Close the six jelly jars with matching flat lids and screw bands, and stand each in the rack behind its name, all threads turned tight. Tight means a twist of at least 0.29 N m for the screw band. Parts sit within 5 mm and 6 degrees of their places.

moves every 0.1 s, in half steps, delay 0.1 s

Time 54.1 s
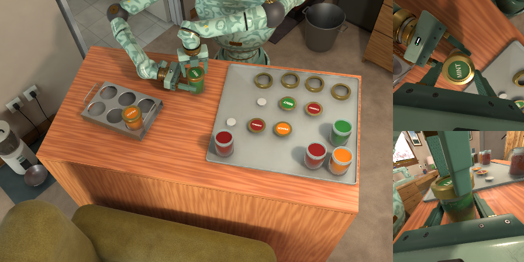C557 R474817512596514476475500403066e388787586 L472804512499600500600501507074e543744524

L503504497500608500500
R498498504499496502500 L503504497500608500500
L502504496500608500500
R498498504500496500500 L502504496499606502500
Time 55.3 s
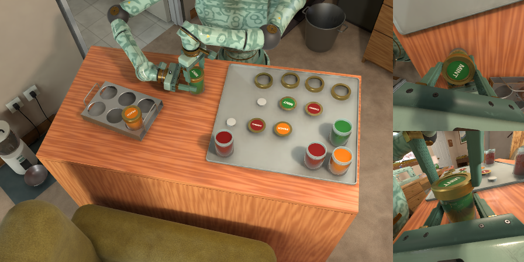C557 R474817512597513481480501402066e389787584 L471804511500600500430500429074e541768520

R501498503499496502500 L502504501499608502500e495520502
R501498503499496502500 L502502501499608502500e498506499
R501498503499496502500 L501504503499608502500e498504499
R500498504500496500500 L501504503500608500500e500502500
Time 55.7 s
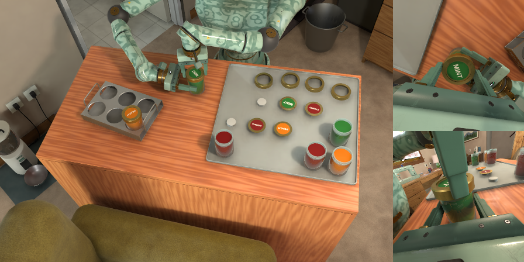C557 R474817512597514482482500402066e389787584 L471804511500600500400500502074e539772521

R500498504500496500500 L501504503499608502500e498506499
L501504503499606502500e503506499
R501498503500496500500 L501504503501608503500e503502499
R499498502500496500500 L503504503501608503500e503504497
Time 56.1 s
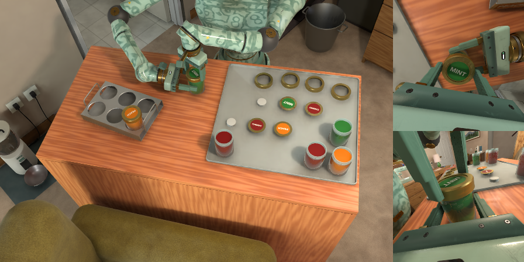C557 R474817512598514484484500401066e389787583 L471804512500600499432501573074e539772521

R499498502500496500500 L503504503502608501500e505502498
L503504503502608501500e503508499
R499498502500496500500 L504504502502606501500e500510500
L505504502502590501500
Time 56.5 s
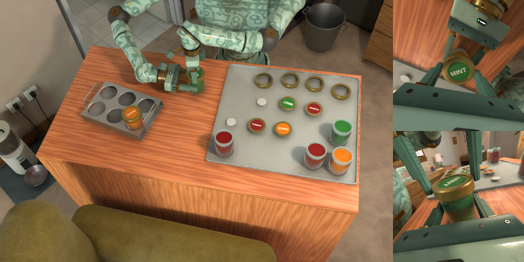C557 R474817512598514486486500401066e390787582 L471804512500600499506501600074e540772521

L505502502503572499500
L504504502503554499500
R497498501498498499500 L504504502503536499500
L504502500501520498500
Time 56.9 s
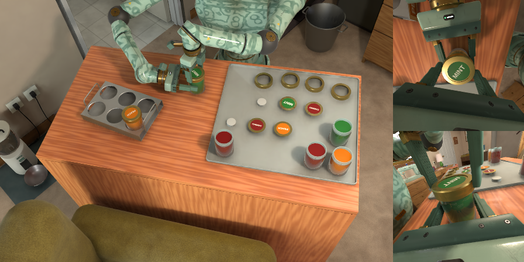C557 R474817512598514487487501401066e390787582 L471804512499600499551501586074e539775521

hold
hold
R499498502499498502527 L504502502501506498517
hold
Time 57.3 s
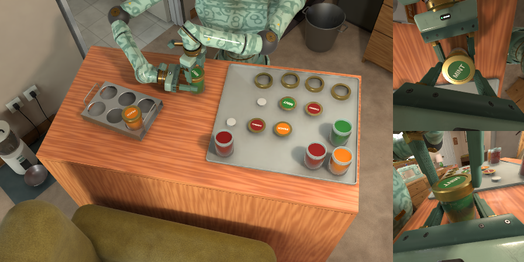C557 R474817512598514487486501401066e390787582 L472804512499600499555501583075e539776521

hold
L499500502
L499496502
L500482500
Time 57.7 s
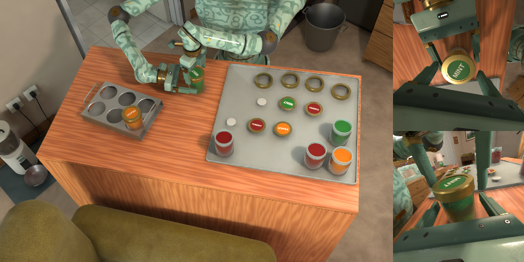C557 R474817513598514487487500401093e390787582 L472805512500600500557500582091e539776521

L503468499500498500500
L519462487497482503500
L537464470494464508500
L558482449492444514500
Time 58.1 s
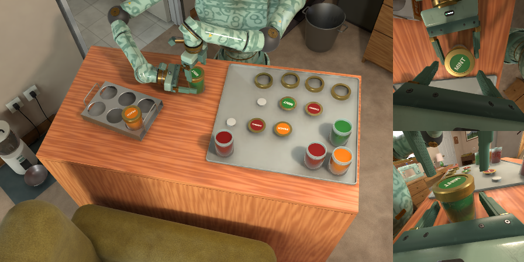C557 R474817513598514487487500401093e390787582 L474798510498600498549503587091e540771520

L572504436491428516497
R500496500501500512500 L582518429490422517500
R500494500505502528500 L586526429489420519500
R502490501507506549500 L590528426488416521500
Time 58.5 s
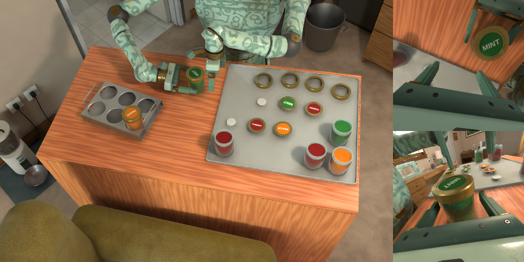C557 R474816512597521487487500401093e389785582 L490800496489599487497513599088e560773513

R502486501510510566500 L590532424488416523500e595542498
R500482500515518574500 L590532424489416524500e589544507
R496482498518528578500 L592532425489418526496e583540510
R495482498519534570500 L588528430487424525500
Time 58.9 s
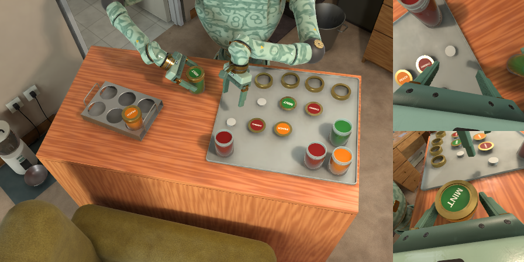C557 R474814512574565483477501403093e390764579 L510807479484594470436513576088e581781513

R495484498519536556500 L581528435488430523500
R495488498515532540500 L566522444489442519500
R496494500511524525500e540454483 L552516457491456516500
R499496502506512511500 L534510472493470510500
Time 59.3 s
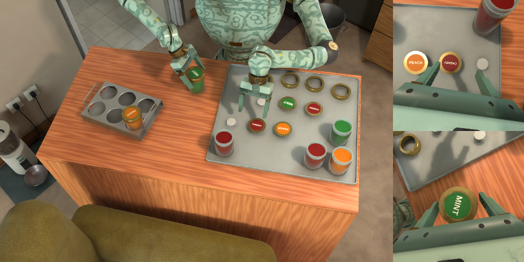C557 R473811512540589479454499411093e403736573 L526812465487588455407504536084e595788516

R502498501 L523508484497480507500
hold
L503500499
L500498500498500499500
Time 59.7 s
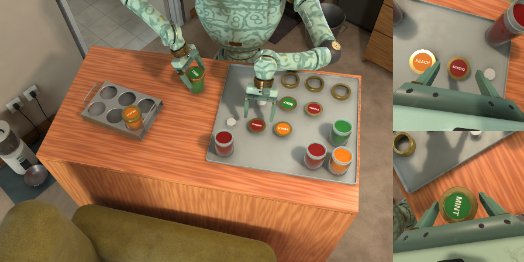C557 R473811512536591479451500413093e405734571 L530814462488587452403500524084e599790517

hold
L501498503500500500500
hold
L499500502
L498510499
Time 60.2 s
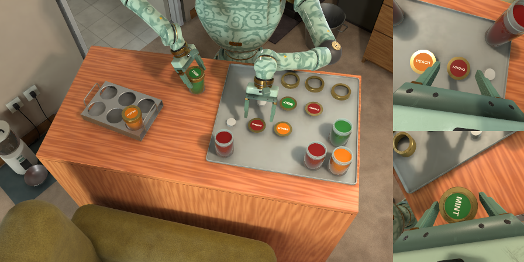C557 R473811512537591479451500413093e405734571 L530814462488587451403500524084e599790517

L496520498
L497530497
L497536497
L499532497
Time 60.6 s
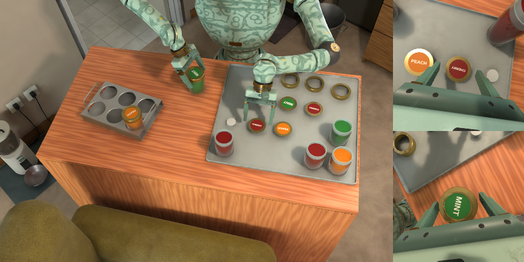C557 R473811512537591479451500413093e405734571 L529819461488587451403500524084e598792518

L499524497
R501498503 L500514500
R501498503500500500470 L500506500500500500476
hold
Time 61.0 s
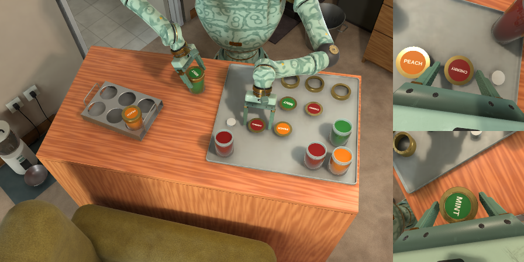C557 R473811512537591479451500413093e405734571 L529824461488587451403500524084e598795519

hold
hold
R500498500 L499496502
R500486500 L497480501500500500493
R499472502 L493462497500502500500
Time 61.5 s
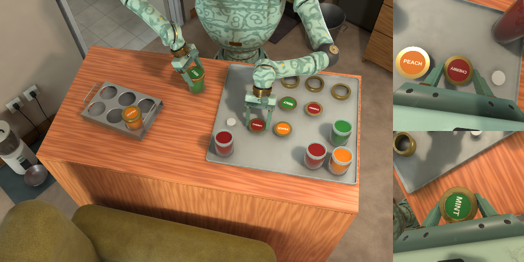C557 R473811512537591479451500413074e405734571 L529824461488587452403500524066e598795519

R501460503 L474442489500508500500
R501460503 L453430482500512500500
R500472500 L436424476500516500500
L427426472499520502500
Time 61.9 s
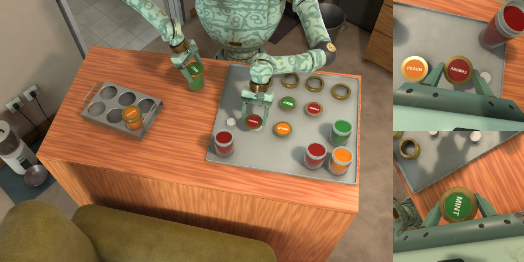C557 R473805512536591480451500413074e405732573 L524812458486587453404500529066e592789515

L429434473499520502500
L440446478497518501500
L456460485497514501500
L472474490500508500500
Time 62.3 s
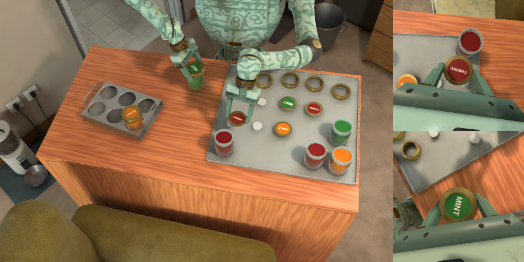C557 R473804512537591479451500413074e405732574 L509798452479587455409500542066e577779512

L487486494
hold
L501498503497500501500
hold
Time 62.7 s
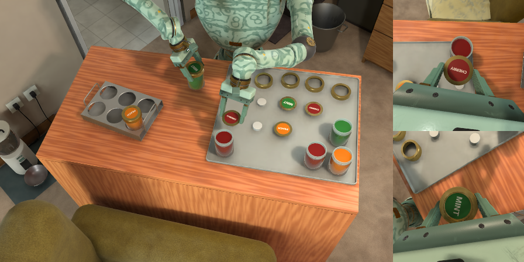C557 R473804512537591479451500413074e405732574 L505795451478587456411500545066e572777512

hold
R493484501500502500500 L494504489
R483470499501504498500 L489508475
R458468490501512498500 L482510466500500500500
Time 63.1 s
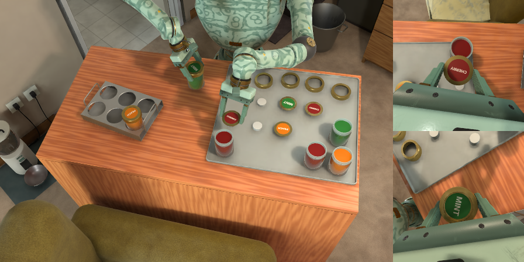C557 R472803512536591479451500413074e404732574 L504795450477587455411500545066e571777512

R434472482500520500500 L478512460
R410480476497526501500e466520533 L479514462
R393486470498530499500e455542533 L485514469
R381494467500534500500 L486512476
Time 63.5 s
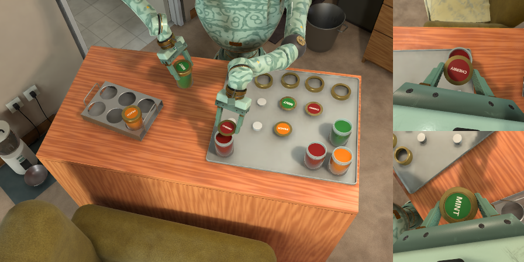C557 R459797508534591475440500420074e399733580 L500798441477587456411500545066e562775513

R377498467500534500500 L488510482500500500500
R375498467500536500500e475530522 L495508487
R373500466500538500500e480528515 L498508495
R373500466499536502500
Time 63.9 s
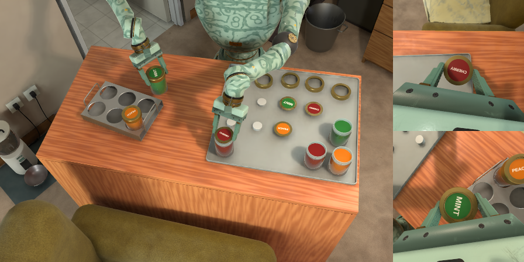C557 R432797500527591467421501438074e392741586 L498800436477587456411500545066e555772514

R375498467499536502500 L500502500500500500512
R375498467499536502500
R372500468499536502500
R377500467499536502500
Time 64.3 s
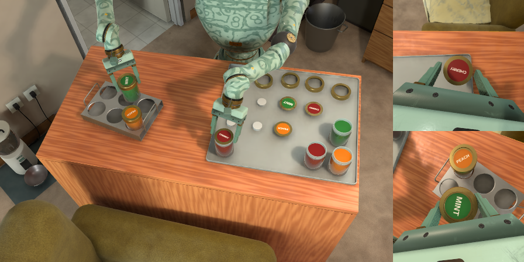C557 R405798493517591461408501462074e390745587 L497801436477587456411500545078e554772515

R387500470499534502500
R404498475499528502500
R423496481499522502500
R445496486499516502500
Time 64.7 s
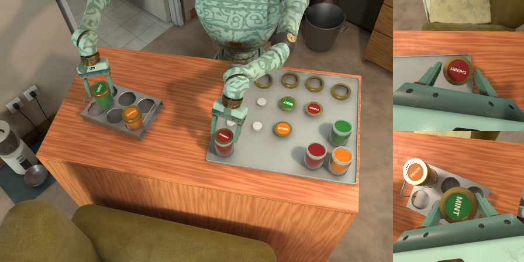C557 R380799486507591459401500485074e392748580 L497801436477587456411500545078e555772515

R465496491497512501500
R485494495
R496494500500502500500
hold
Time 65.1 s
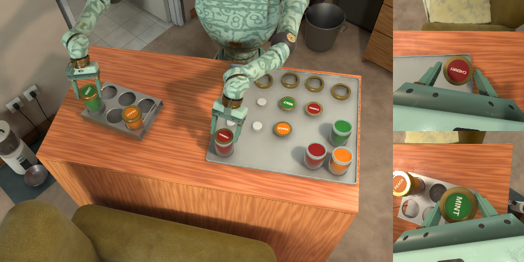C557 R371799484503591458400500494074e394750576 L497801436477587456411500545078e555772515

hold
hold
hold
L503498503
R504494502
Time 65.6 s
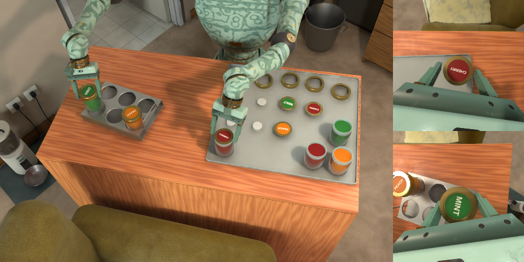C557 R371799484503591458400500494074e395750575 L497801436477587456411500545078e555772515

hold
hold
hold
R501506503 L501510503
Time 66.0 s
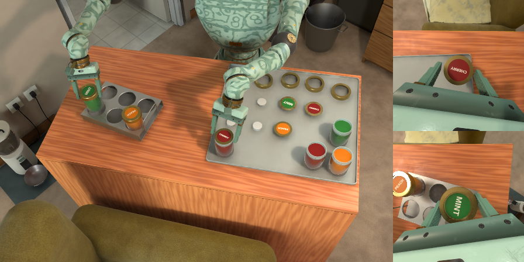C557 R371799484503591458400500494074e395750575 L498801436477587456411500545078e555772514

R499516502 L502524501
R500522500 L503540499
R502526501 L500548500
R501530503 L502546501
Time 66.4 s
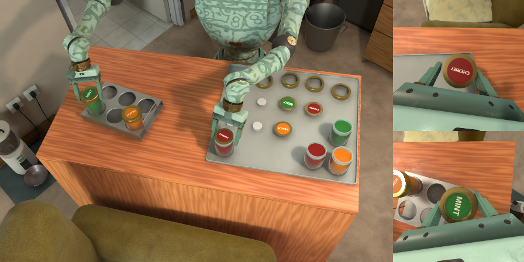C557 R371803483503591458400500494074e394751575 L498808436477587456411500545078e556775514

R500528504 L502536501
R500522504 L502522501
R501512503
R504504502
